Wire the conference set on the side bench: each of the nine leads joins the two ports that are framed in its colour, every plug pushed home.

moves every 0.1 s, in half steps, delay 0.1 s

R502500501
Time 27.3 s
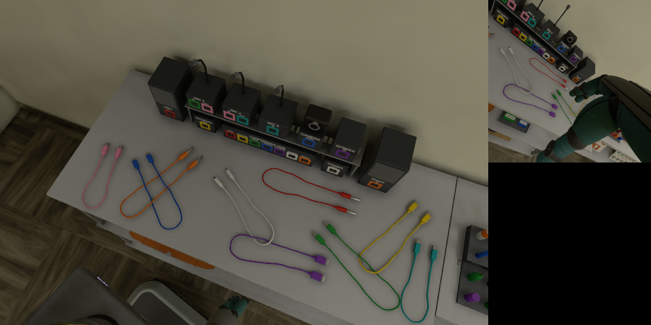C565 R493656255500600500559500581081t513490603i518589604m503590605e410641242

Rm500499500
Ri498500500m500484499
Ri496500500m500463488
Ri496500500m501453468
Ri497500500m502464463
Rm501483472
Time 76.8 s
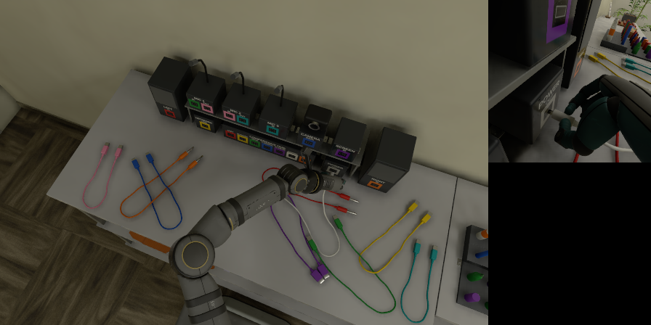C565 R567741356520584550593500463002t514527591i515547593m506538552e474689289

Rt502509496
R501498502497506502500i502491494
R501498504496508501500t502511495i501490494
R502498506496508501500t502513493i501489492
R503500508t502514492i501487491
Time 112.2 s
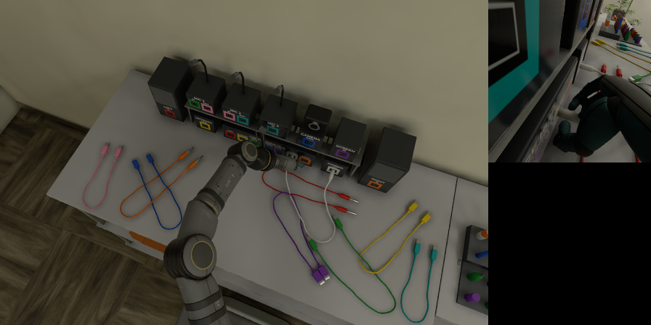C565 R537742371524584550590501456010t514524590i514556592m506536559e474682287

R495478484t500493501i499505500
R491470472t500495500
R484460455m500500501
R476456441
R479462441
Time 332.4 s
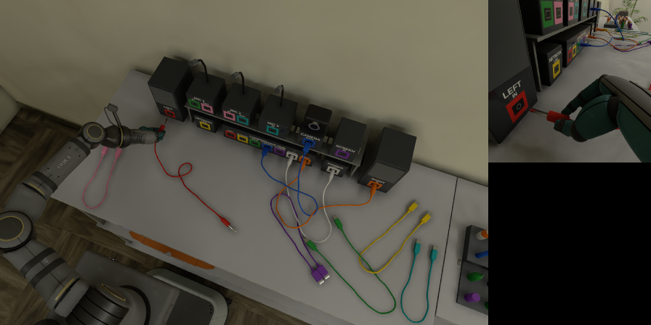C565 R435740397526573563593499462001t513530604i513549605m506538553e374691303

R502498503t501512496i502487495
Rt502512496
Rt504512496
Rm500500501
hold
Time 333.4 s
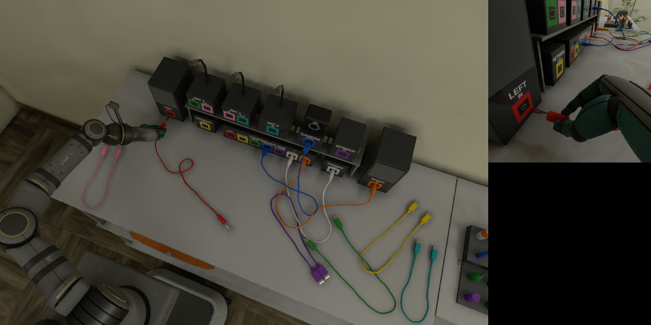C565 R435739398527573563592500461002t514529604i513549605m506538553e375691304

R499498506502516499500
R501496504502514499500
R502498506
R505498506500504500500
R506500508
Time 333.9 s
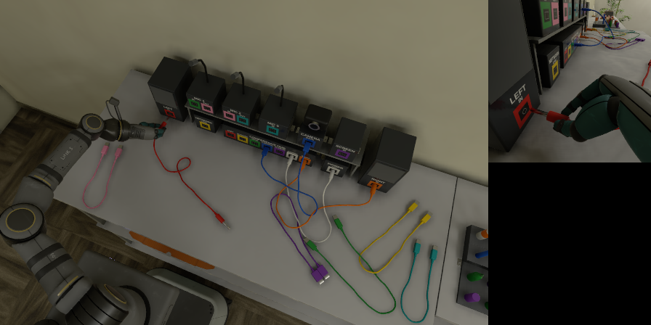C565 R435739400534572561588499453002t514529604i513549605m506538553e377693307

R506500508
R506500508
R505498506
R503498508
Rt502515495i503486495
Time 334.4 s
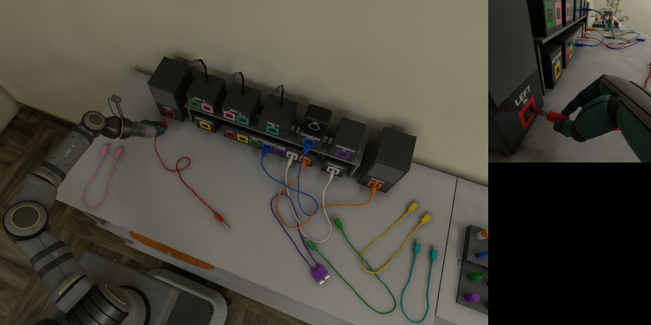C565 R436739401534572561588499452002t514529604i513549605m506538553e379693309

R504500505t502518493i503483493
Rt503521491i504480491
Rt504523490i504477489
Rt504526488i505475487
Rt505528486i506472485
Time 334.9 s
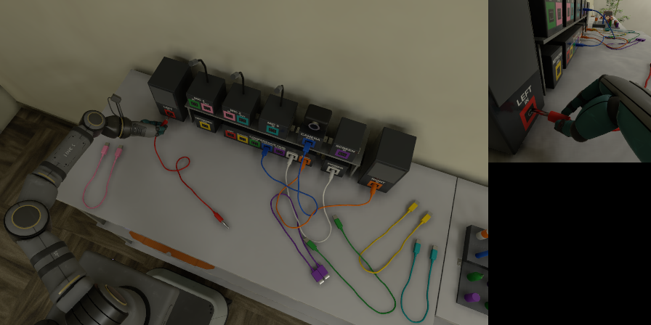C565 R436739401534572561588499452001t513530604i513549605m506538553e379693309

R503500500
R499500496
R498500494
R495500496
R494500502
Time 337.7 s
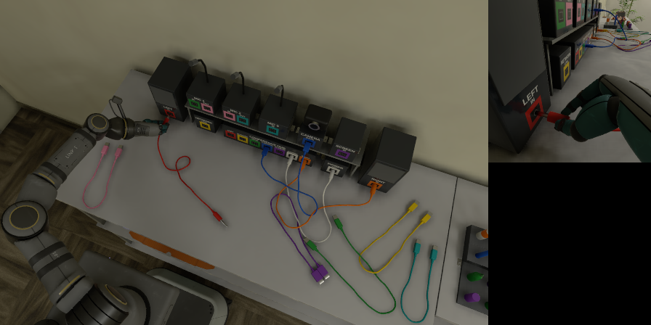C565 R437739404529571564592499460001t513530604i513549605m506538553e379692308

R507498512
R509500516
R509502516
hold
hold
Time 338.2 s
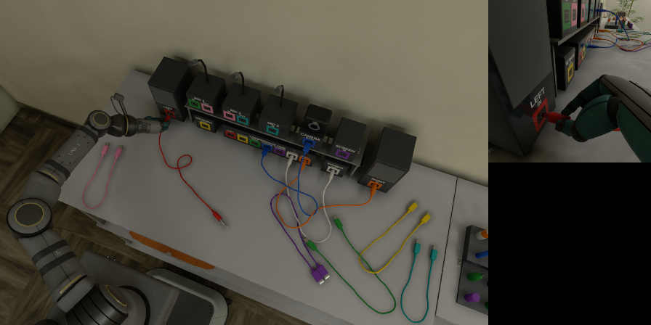C565 R438739406529571564592499460001t512530604i513549605m506538553e381693310

R505502506
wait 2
R505500504
R503500500t504518493i503482492
Rt501506498i501494498
Rt500499500i499501500
hold
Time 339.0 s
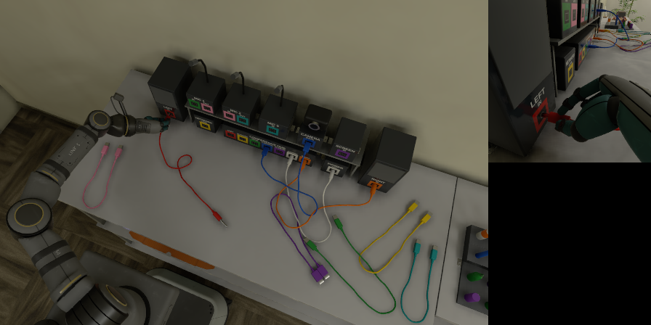C565 R438739406529571564592499460002t511529604i516548605m506538553e380692310

Rt501499500i498503500
Rt501498500i499503500
Rt500496500i498505500
hold
Rt500497500i499502500
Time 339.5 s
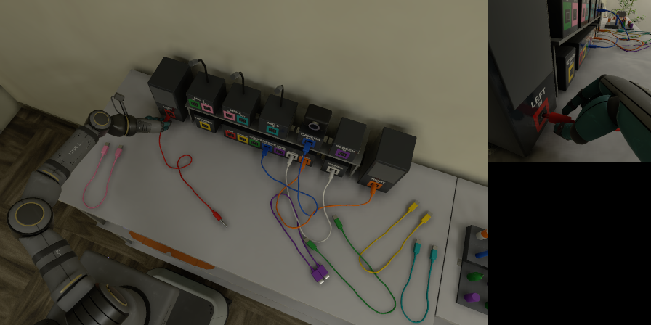C565 R438739406529571564592499460009t511525604i513554605m506538553e380693310

R502498499t501498500m500499504
Rm500498506
Rm500500505
Rm500500502
Ri500501500m499500502
hold
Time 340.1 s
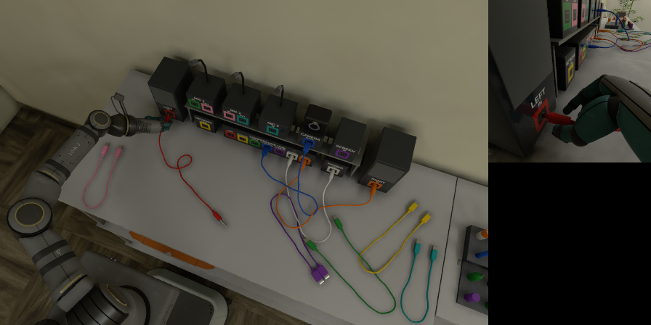C565 R438739406529571564592499460010t512523604i513556605m505536559e380692310

hold
R501500494m500500502
R497500490500498500500
R496500485m500500502
R495500484501496502500m500500502
R496500485
R495500486
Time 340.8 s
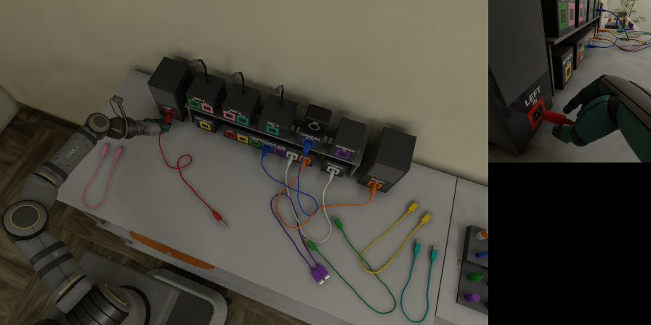C565 R437739403528571565592499461010t512523604i513556605m505536562e378691307

R497500490
hold
hold
Rt500502500i500498500
R503500500t500504500i500496500
Ri500496500
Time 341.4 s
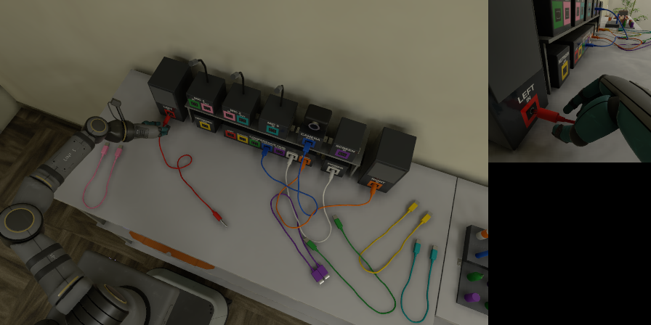C565 R436739402527571565592500462009t512524604i513555605m505536562e377691306

R503500500502498499500t500503500i500495500
Rt500503500i500495500
Rt500503500i500495500
Rt500503500i501495500
Rt500503500i501495500
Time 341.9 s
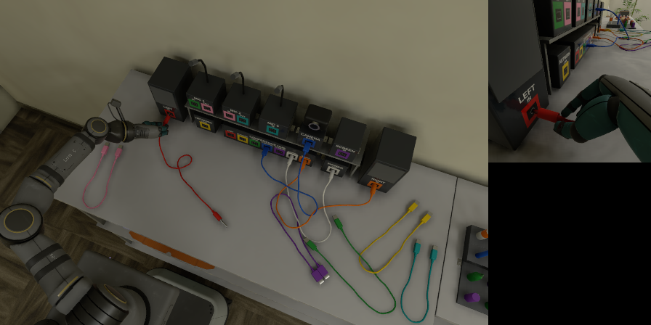C565 R436739402527570566593499463001t513529604i513549606m505536562e376691306

Rt500503501i501494500
Rt500504500i500500499
Rt500502499i500496498
R501500502t501509497i502489497m500500498
Rt502513495i503484495m500500497
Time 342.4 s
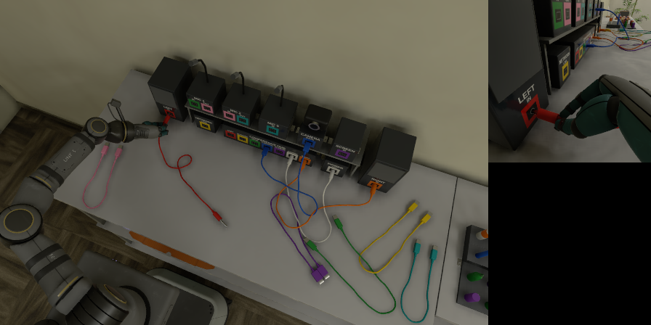C565 R436739402527570566593499463000t513531605i514546605m505536562e376691306

Rt502514495i503483494
Rt501513496i501486494m500500497
R503504508t500508498i499495498m500500497
R503506510498500501500
R505506514t502510498i501495498m500501498
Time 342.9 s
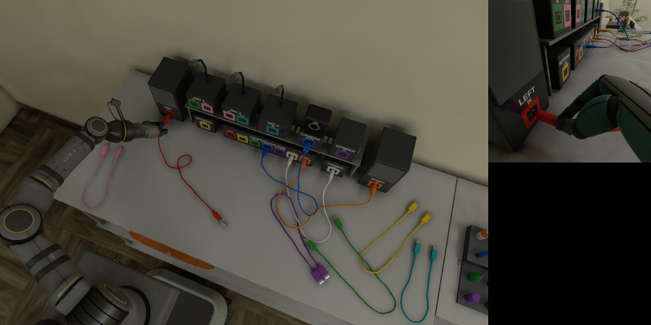C565 R436739402527570566593499462000t511532605i515539604m505536558e377691306

R506508518
R507508520
R507510522t503510497i501493497m500500501
R506512525t503511497
R507514527
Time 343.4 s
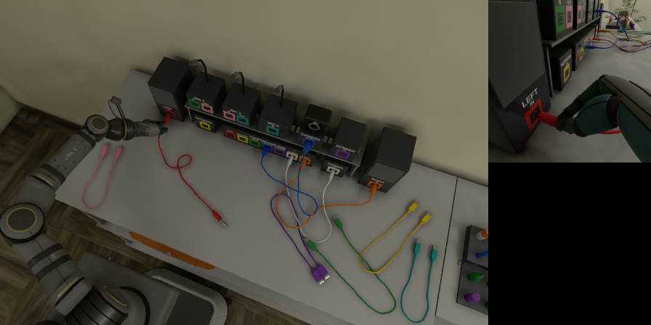C565 R437738403528570565592499462000t509532605i515539604m505537557e378691308

R507514530
R509516528
hold
hold
hold
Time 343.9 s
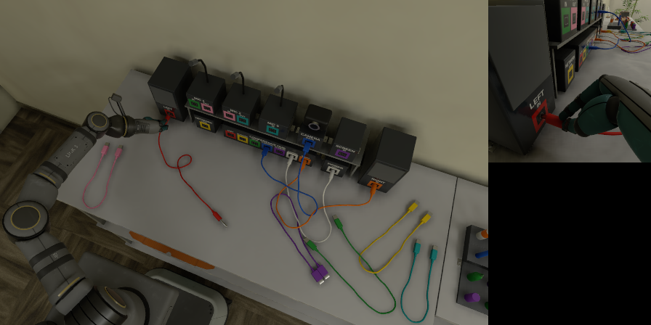C565 R437737405527571565593499462000t504536603i514544606m505537557e380692309

R509516516
R506512511
R505508506
R504504502
R503500500
R500496497t509507499
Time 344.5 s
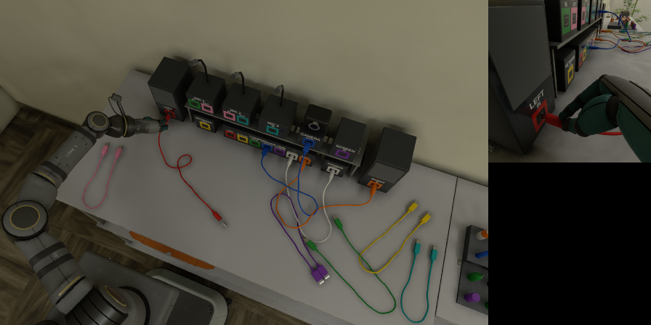C565 R437737404527571565593500462000t505536603i514543605m505537557e379691308

Rt508503499i501496498m500500501
Rt507493501i499509501m500499503
Rt506487501i498517502m500500504
Rt505488501i498516501m500500504
R502500499m500500502
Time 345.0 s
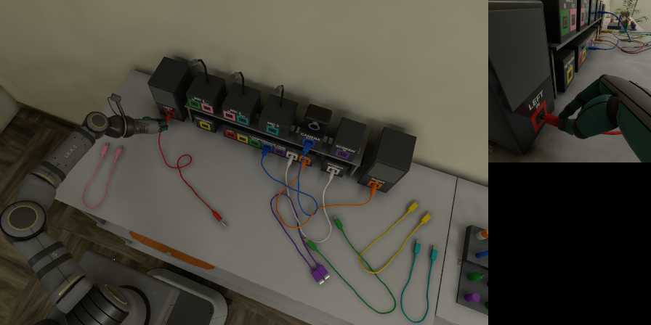C565 R437737404527571565593499462001t512529604i514549605m505537561e378690308

Ri499504500m500500501
hold
hold
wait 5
R502504496
R501510492
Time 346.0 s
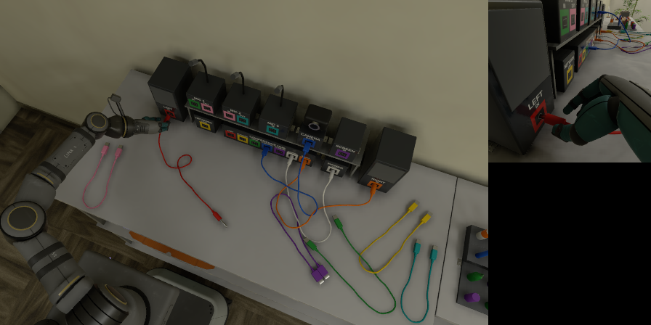C565 R437737404527571565593499462010t513523604i513555605m505537562e378690307

R499514488
R499514488
hold
R501504494
hold
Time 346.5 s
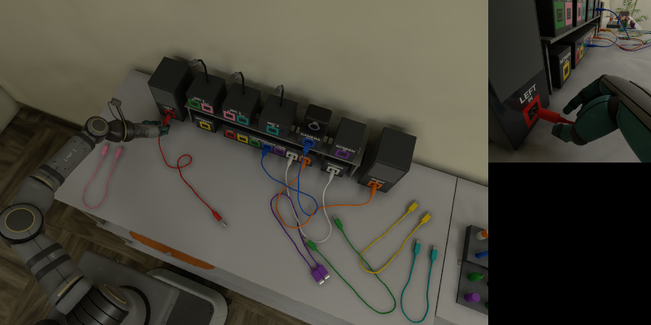C565 R436739402527571565593499462010t513523604i513555605m505537562e377691306

Rt500503500i500498500
Rt500505500i500495500
R501500502t500505500
Rt500505500i500495500
R503500500t500505500i501495500
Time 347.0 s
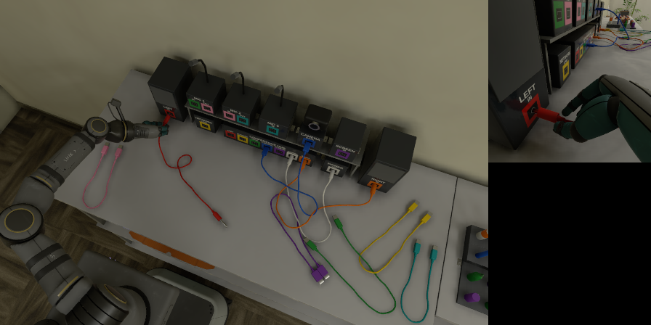C565 R436739402527571565593499462003t513528605i513551605m505537562e377691306

Rt500504500i501495500
Rt500505500i501495500
Rt500501500
Rt501506498i501495498
Rt501513495i502487495m500500497
Rt501516494i502484494
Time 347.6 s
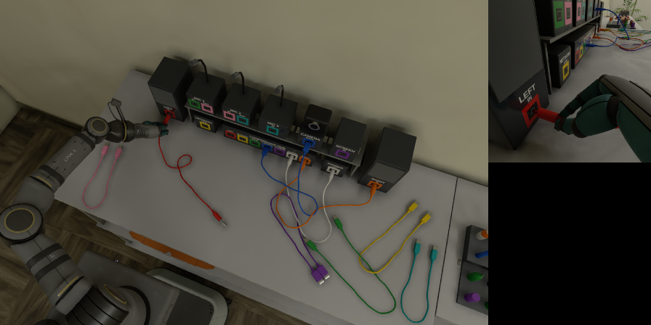C565 R436739402527571565593499462000t513532605i514546606m505537562e377691306

Ri502485494
Rm500500497
hold
Rm500500497
hold
R501500502m500500498
R504500505
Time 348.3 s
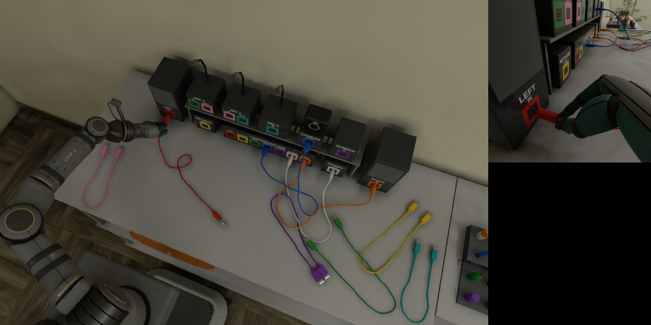C565 R436739402527571565593499462000t513532605i514545605m505537556e377691306

R507500510m500500498
R507500512
R508502517
R509504518t503509497i502492497m500501499
R509504523t503508498i501493498m500500501
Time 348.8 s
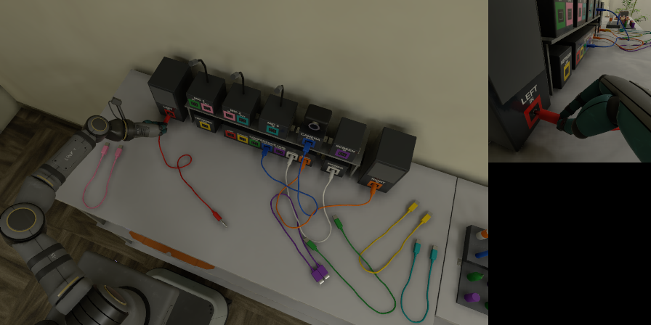C565 R437739403527571565592499462000t510533604i514545605m505537554e378692307

R509504526
R511506529
R511508532t503510497i501491497m500500502
R511508524t503508497i502492497
R508508521
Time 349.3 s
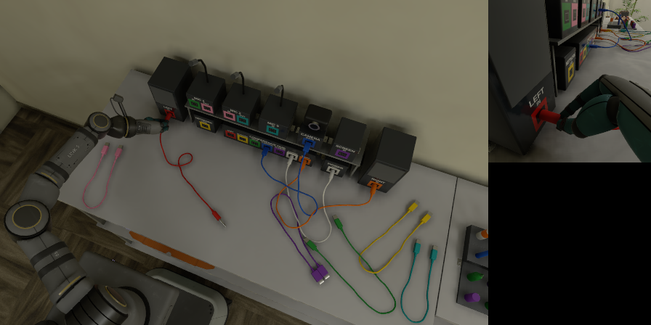C565 R437739405528571565592499462000t511532605i514545606m505537556e380693310

hold
Rt503510497i502491497
hold
Rt503512496i502489496m500500499
R507508520t503513496i502488495m500500498
R509508523t503514496i502487495
R509508526t504515495i503486494m500500498
R510510527
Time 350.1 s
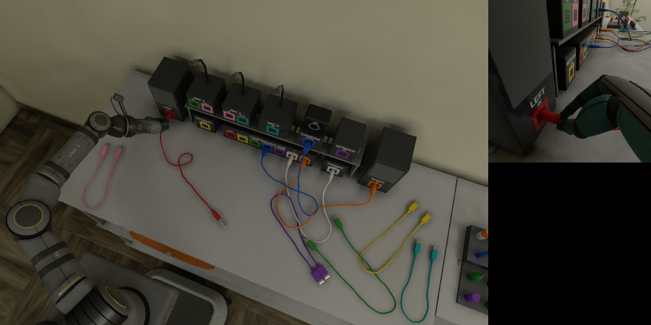C565 R438739405528571565592499461000t510532605i514545605m505537555e380693310

R509510526
R508512514t505509497i497490496m500500501
R506512498t507498500i494500498m500500505
R504512489t507491502i493507500
R502510483t508491501i496508499m500500505
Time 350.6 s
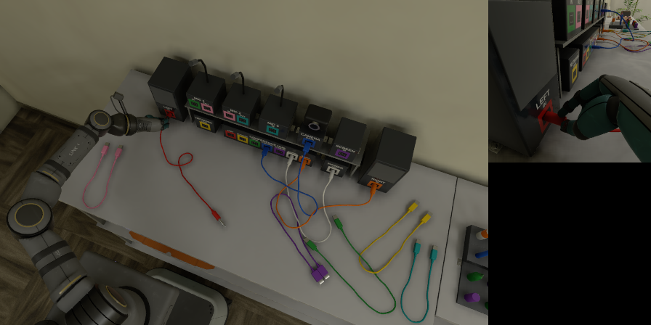C565 R438738406527570566593499462000t508531604i516547605m505537558e380693310

R499506486t507492501i497509500m500500505
R500500490t504494500i497506500m500500502
R500496493t501498500i499501500m500500502
Rt499497500i500502500
R499492496t498497500i500503500
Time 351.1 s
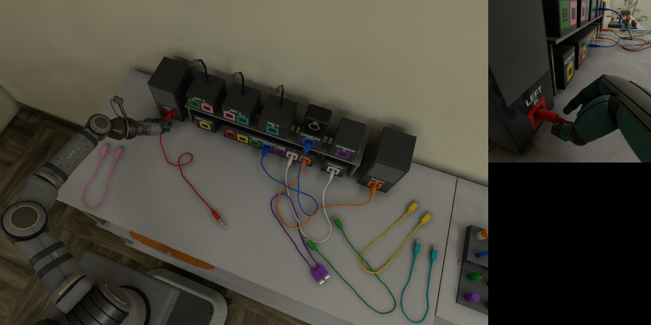C565 R437739404527571566593499463010t514523604i513555605m505537562e378692308

R500488493t499497500
R495478484t499495500i500505500e494476485
R491470472i500504500
R483462453
R478456439
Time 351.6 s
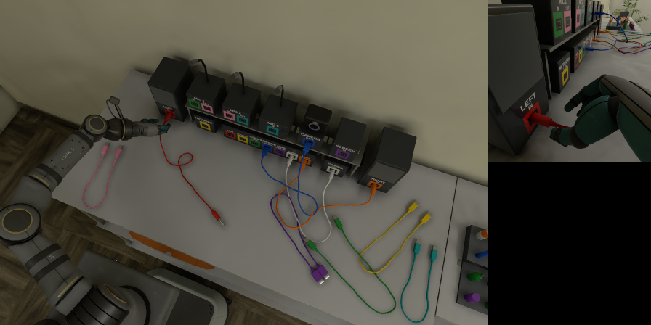C565 R435734399527571566593500463019t512518604i513561605m505537562e376687303

R479460441
R483470453
R491484474
hold
hold
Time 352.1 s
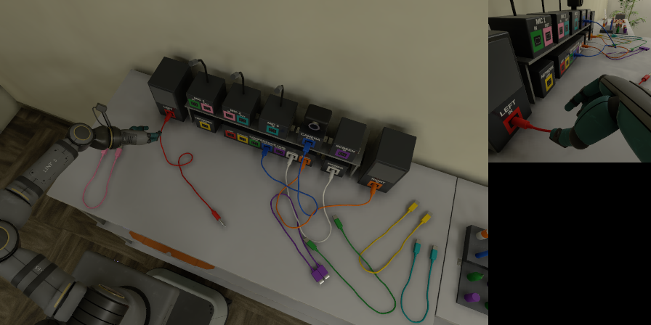C565 R432728390527571566593499463019t512517604i513561605m505537562e371682294

hold
R510500490494496502500
R520498480486490505500
R539496461474478509500
R552496446461468511500
R564498432451462511500
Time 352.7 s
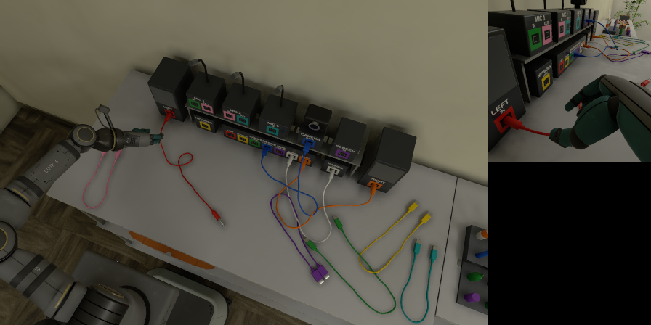C565 R435728386519578560596499471019t512517604i513561605m505537562e375672292

R568500427446458511500
R568500424445456506500
R567500426442456503500e586426481
R567500426443456497500
R565502427444456495500
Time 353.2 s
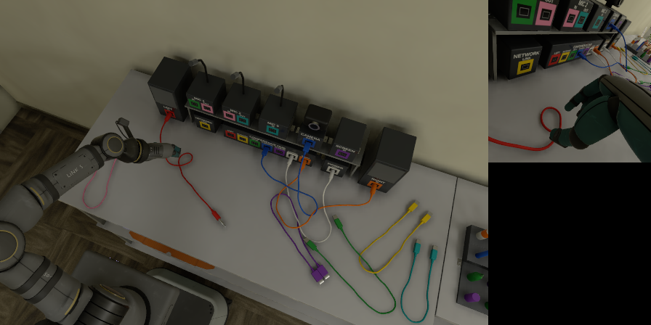C565 R449729368500597525600499504019t512517604i513561605m505537562e393653287

R564502428444456492500
R564504428443456487500
R562504426445456483500
R560504426447456479500
R558506424449456475500e509492488
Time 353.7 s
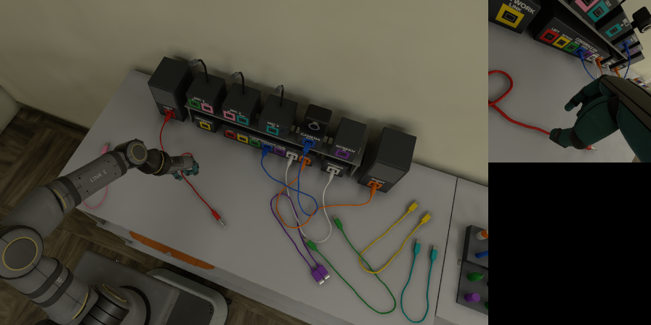C565 R464729350508598483592499538019t512517604i513561605m505537562e402648284

R557510426451458471500e498496491
R552516429455458469500e483504498
R548520434459462471500e468516507
R537520450469470475500e461520511
R527516465480480483500
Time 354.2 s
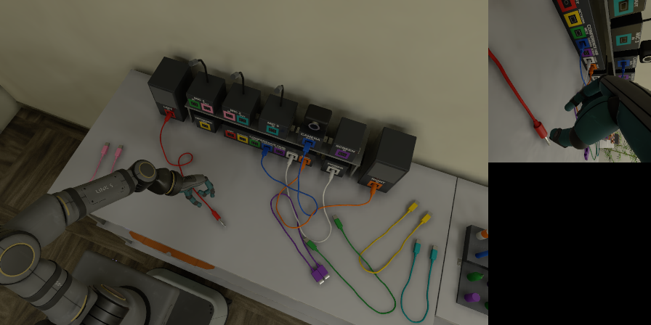C565 R477732333538582457575500566019t512517604i513561605m505537562e398650284

R514510482490488490500
hold
hold
hold
R504510502500506500500t500503500i500498500
